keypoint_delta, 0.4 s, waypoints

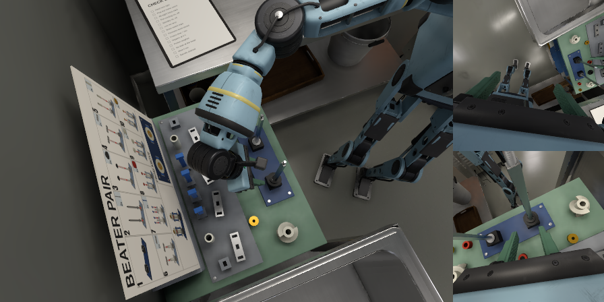R 75 744 202, 58 81 7, 13 0 -99, 42. L 484 374 103, 0 100 0, -94 0 34, 110. Base. Camera 1629, -1 94 34, 100 1 0

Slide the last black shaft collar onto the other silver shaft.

R431514573516499468488499467 L500500500 B500500500
